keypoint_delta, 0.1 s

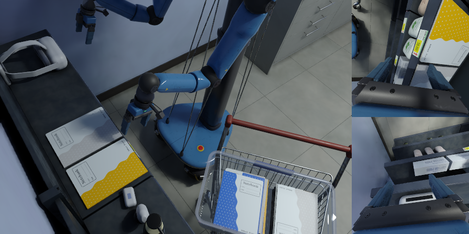R -390 1006 1150, -28 94 -20, 59 0 -81, 94. L -104 1019 640, -26 93 -24, -69 -36 -63, 94. Camera 2095, 5 83 56, 100 -6 0

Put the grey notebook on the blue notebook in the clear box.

R500500500 L453493521492498505499500497
